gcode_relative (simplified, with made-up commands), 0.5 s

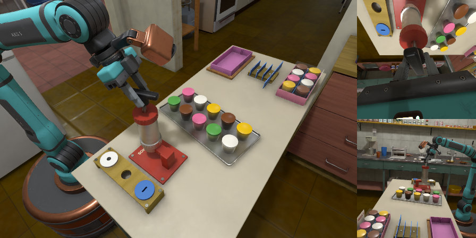R 623 49 283, 47 4 -88, -8 100 0, 36. Base. Camera 898 -290 642, -31 61 -73, 91 41 -4

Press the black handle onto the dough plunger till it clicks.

G91 G1 X2.3 Y0.2 Z-14.4 A0.0 B0.0 C0.0 S0.0
